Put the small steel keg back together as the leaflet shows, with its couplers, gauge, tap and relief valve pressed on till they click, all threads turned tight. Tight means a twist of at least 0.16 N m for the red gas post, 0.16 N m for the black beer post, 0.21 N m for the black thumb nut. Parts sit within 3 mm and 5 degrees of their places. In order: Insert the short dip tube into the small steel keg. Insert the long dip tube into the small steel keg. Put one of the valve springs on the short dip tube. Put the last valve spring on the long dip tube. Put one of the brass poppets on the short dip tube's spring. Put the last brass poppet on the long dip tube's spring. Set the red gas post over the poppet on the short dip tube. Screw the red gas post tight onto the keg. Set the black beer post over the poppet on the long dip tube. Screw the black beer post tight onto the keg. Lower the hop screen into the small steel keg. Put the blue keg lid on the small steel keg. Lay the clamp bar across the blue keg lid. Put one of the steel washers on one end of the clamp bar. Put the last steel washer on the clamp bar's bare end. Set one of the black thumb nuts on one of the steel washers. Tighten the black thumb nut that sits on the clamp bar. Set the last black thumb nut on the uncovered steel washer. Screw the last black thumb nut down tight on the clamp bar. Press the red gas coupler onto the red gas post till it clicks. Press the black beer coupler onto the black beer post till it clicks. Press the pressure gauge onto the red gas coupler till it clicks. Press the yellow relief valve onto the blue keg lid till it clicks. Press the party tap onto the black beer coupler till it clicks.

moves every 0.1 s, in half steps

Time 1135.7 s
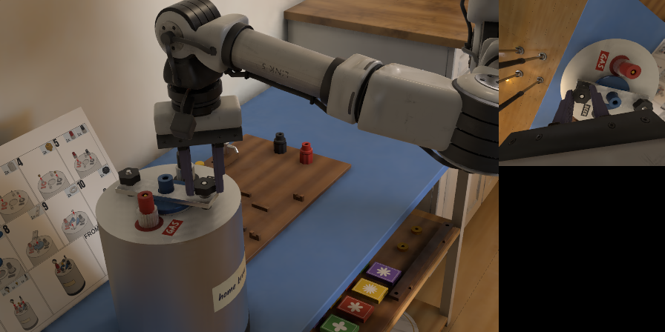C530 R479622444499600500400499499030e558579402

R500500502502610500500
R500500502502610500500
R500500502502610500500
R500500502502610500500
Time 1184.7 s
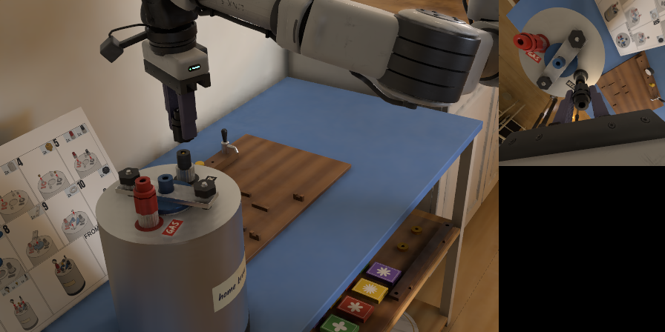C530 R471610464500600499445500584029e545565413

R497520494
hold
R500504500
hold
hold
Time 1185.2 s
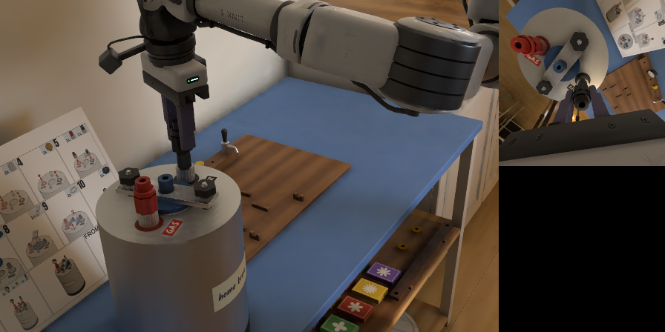C530 R470613463500600499445501584029e545566413

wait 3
R500502500
R500506502
R500510502
R500512502
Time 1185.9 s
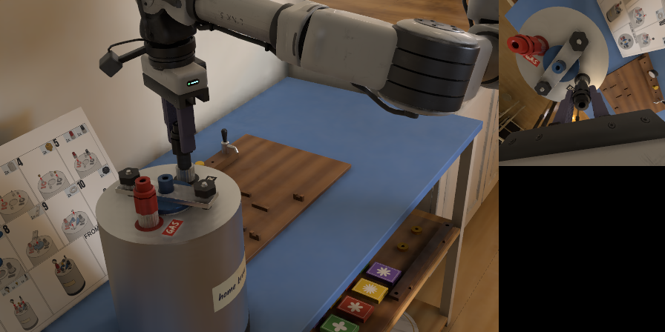C530 R470614464500600499445501584029e544567413

R500512502
R500512500
R500512500
R500512500
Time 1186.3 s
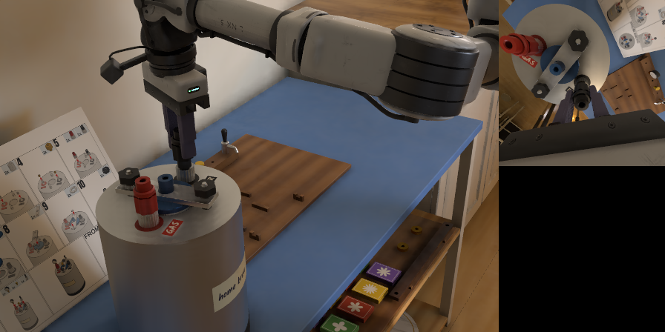C530 R470617464500600499445501584029e544568412

R500512500
R500512500
R500512500
R500512500
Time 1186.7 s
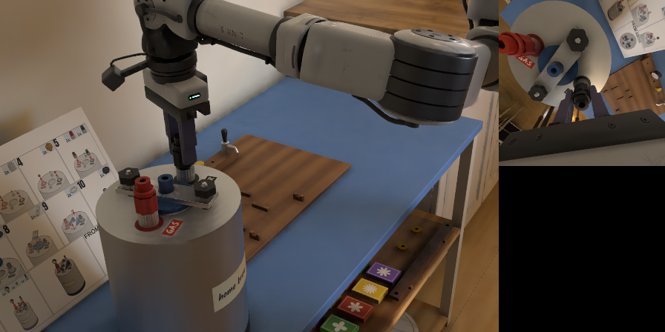C530 R470620464500600499445501584029e544569412

R500512500
R500512500
R500514500
R500518500502500500500
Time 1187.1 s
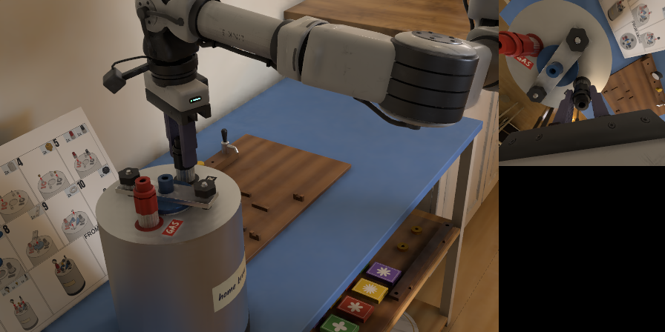C530 R470620464499600499445500584029e544570412

R500522500
R500528500
R500530500
R498502500
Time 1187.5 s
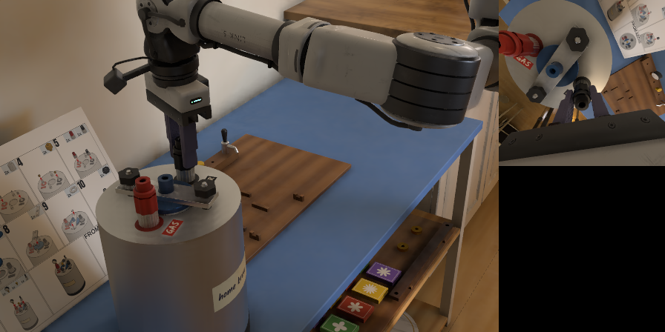C530 R470621464499600500445500584029e544570412

hold
R500502500500500500500
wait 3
R500500500
R500498500
hold
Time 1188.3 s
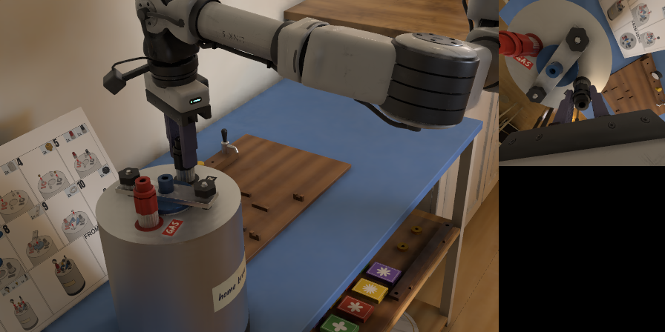C530 R470621464499600500445500584029e545570412

hold
hold
R500498500500500500522
hold
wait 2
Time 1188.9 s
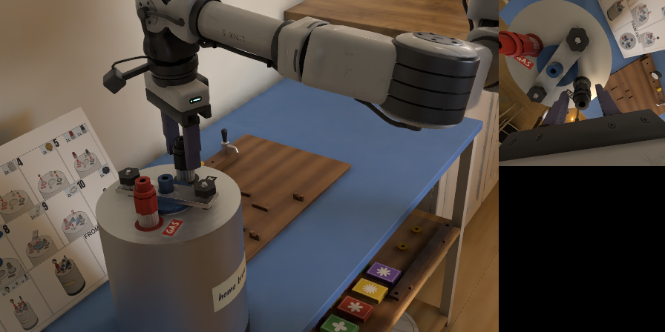C530 R470620464499600500445500584051e545570411

R500500500
hold
R500490500
R500470500
R497448510500496500500
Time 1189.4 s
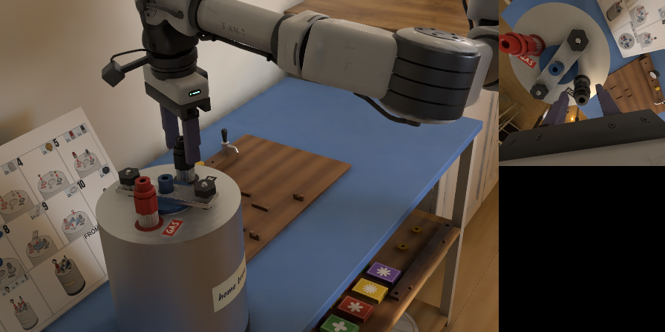C530 R470616464499600500445500584051e545569412

R491430529500488500500
R486440555500478500500
R479468580498468500500
R475492592498462500500
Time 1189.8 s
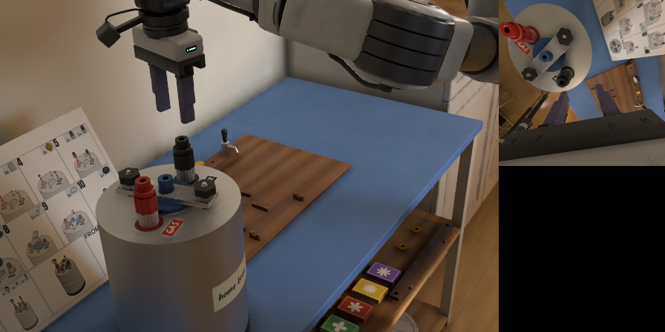C530 R467606477500600499431500572051e539562419

R475502596500460500500
R477506592500462500500
R478510586500462500500
R479518580500460500500
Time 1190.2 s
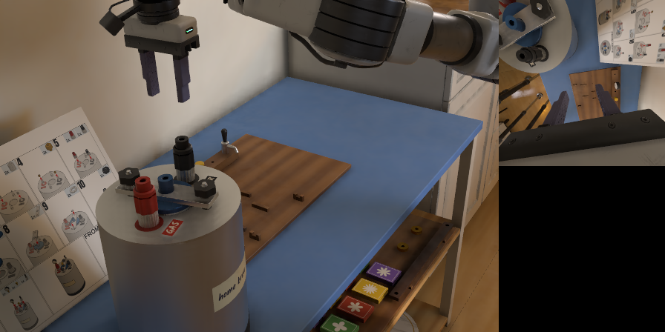C530 R463608495500600499414501550051e528559431

R482526572502460502500
R485532565500462502500
R485538557500462502500
R486544551500462500500
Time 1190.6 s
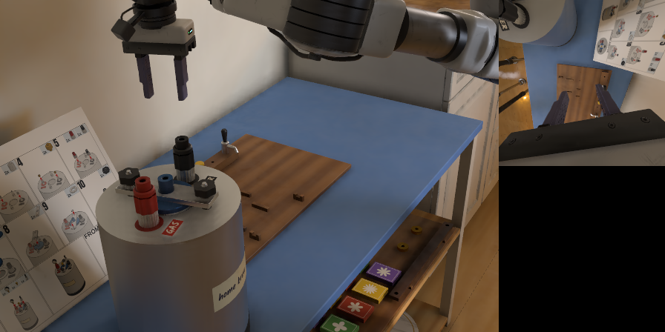C530 R459615508500600499403500524051e521560441

R487548547502460500500
R489550545500460500500
R489550543500462502500
R489552543500462502500
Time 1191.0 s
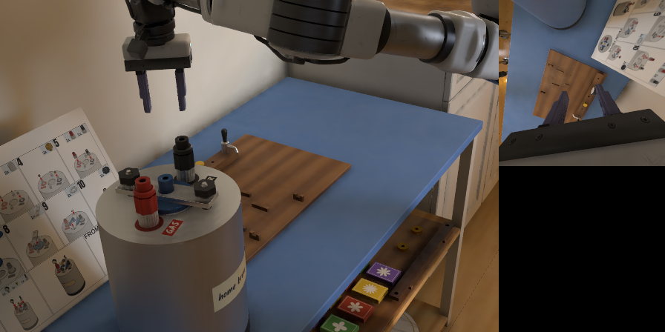C530 R457625518500600499400500496051e516564448

R489552543500462502500
R489552545500462500500
R489552543500462500500
R489552543502460502500
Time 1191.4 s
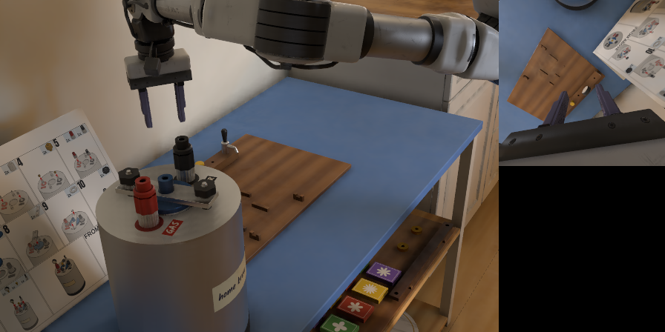C530 R455637527501600499405500469051e511568456

R489550543500460502500
R489550543500462500500
R489550545500462500500
R489552543500462502500
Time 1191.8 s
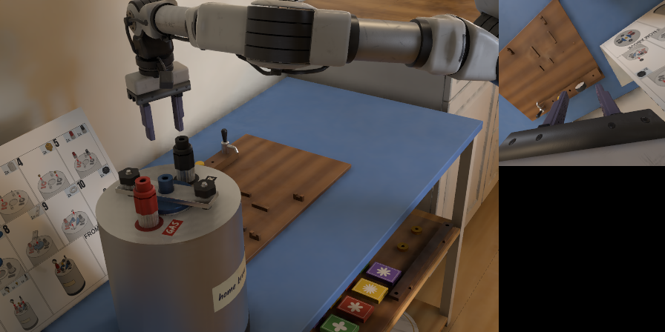C530 R453647536501600499418500443051e508574464

R489552543500462502500
R489552543500462502500
R489552541500464502500
R490554533502470500500
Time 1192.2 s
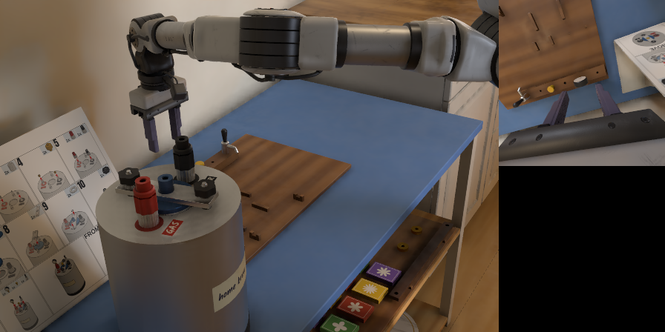C530 R451658545500600499435500424051e505580474

R494556521502480500500
R497548512500490500500
R499534506500496502500
R500520502
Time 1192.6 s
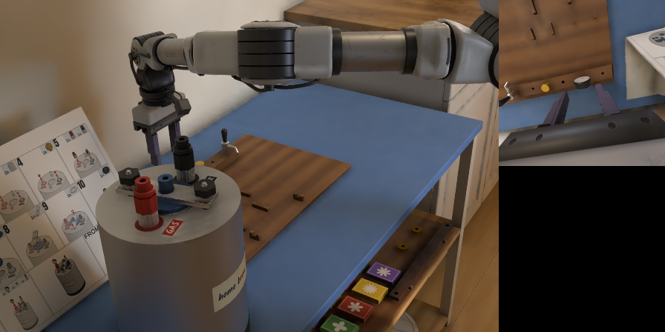C530 R450667547500600500441500419051e504585478

hold
hold
hold
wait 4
R500514498
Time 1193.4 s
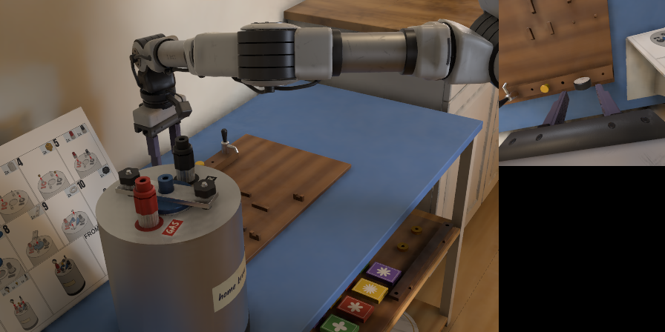C530 R450667547500600500441500419051e504586478

R500530498
R500542498
R498542500502500500500
R500540500
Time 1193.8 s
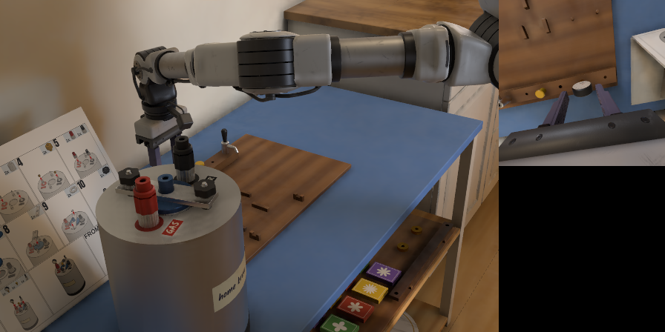C530 R450675547500600500441500419051e504590478

R500532500
R500522500
R500512500
R500504500
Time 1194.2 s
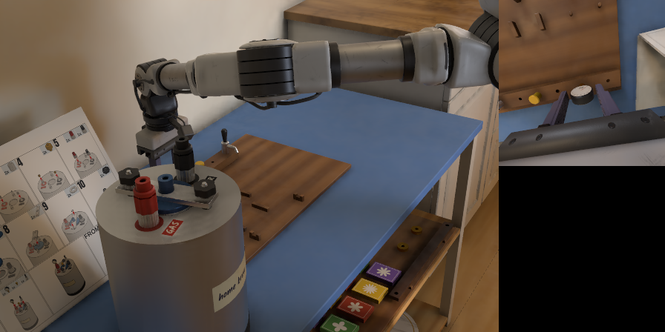C530 R450680547500600500441500419051e504593479

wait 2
R500500500500500500460
R500500500500500500460
R500500500500500500460
R500500500500500500460
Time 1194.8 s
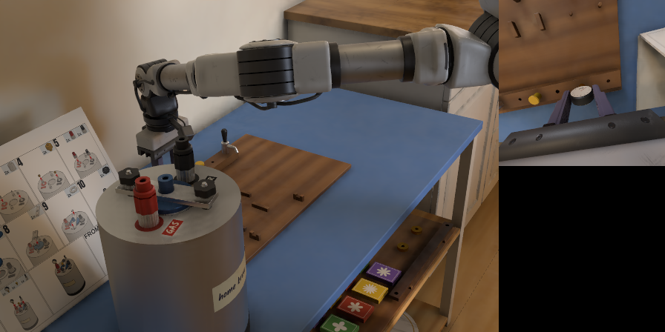C530 R450680547500600501441500419039e504593479

R500500500500500500490
R500500500500500500490
R500500500500500500490
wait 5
R500480500
R500458496
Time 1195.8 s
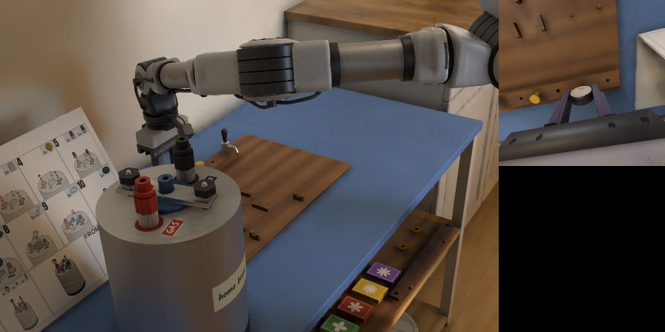C530 R450677547500600501441500419038e504592479

R502428486500498500500
R503410474
R503400460500496498500
R506402448500494498500
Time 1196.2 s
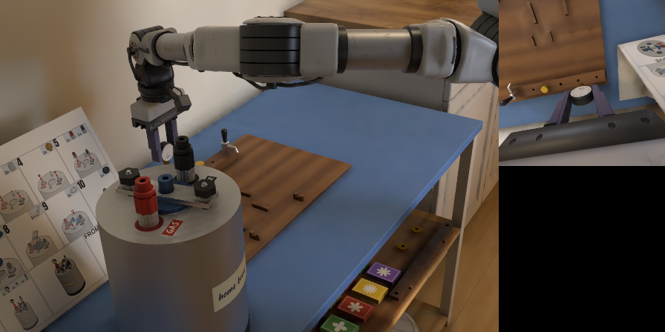C530 R451659540500600501443501418038e505582472

R505404440500494500500
R507404438498494500500
R507404438498494498500
R507404438500494498500
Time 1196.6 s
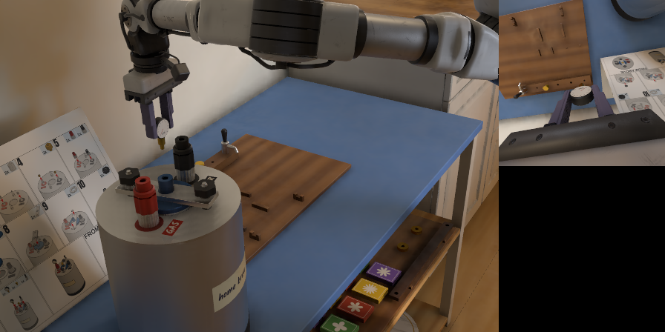C530 R452639528500600500447500415038e510570460

R505404438500492500500
R505404438500492500500
R507406440500494500500e527470459
R505406440500494500500e527476461
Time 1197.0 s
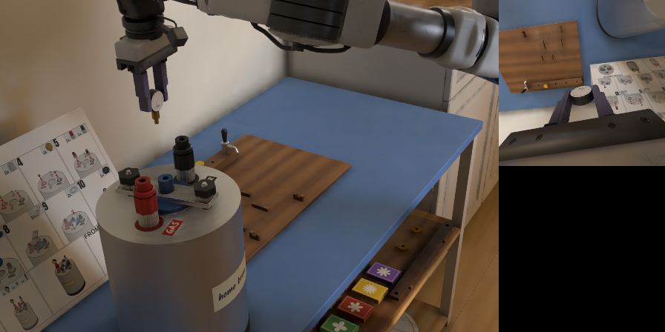C530 R453619515499600501451500413038e516560450

R505408436498494500500e524484463
R506410430498494498500e524486465
R509422423500494498500e529484459
R510432413500494500500e537478456
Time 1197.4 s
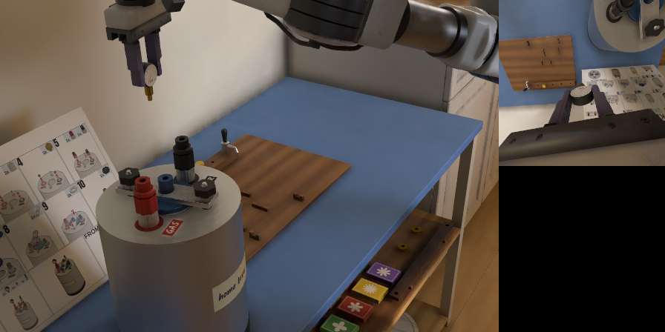C530 R454602500500600501455501411038e522557442

R509446402500494500500
R510460396498494500500
R510476392500494500500
R513488389500494500500
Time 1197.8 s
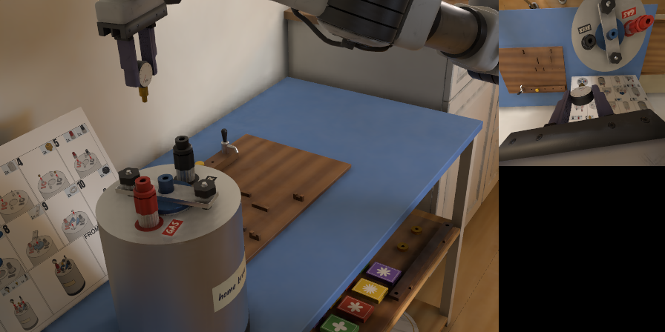C530 R456594478499600501459500409038e531554432

R513496387500494500500
R511500387
R511502389500496500500
R511502389500494500500
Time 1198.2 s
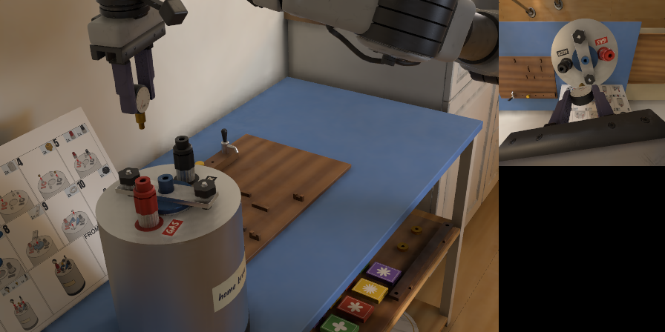C530 R458594455499600501462500408038e540555422

R510500396
R511502409498496500500
R508514432
R505526454
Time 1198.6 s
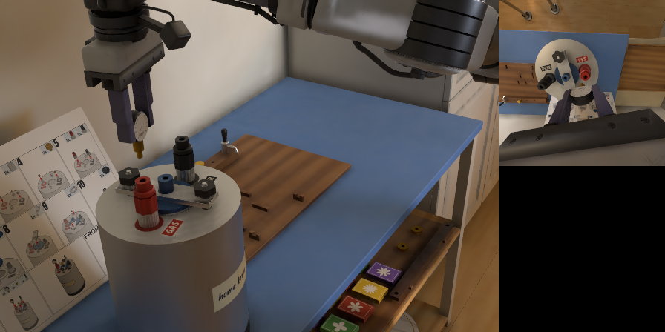C530 R460596438499600500464500407038e546557416

R501528478
R501522492
hold
hold
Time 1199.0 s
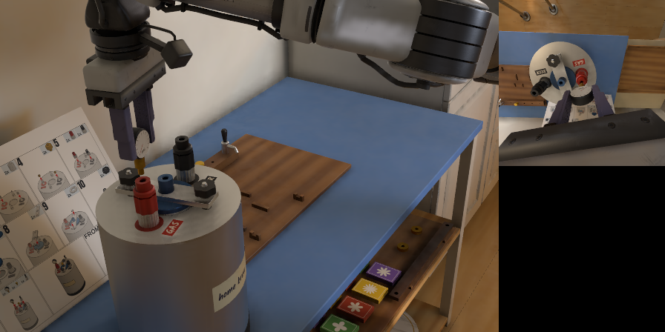C530 R460600436499600500464500407038e547559414

R500500500
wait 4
R500502500
R500506500500498498500
R500510500502498498500
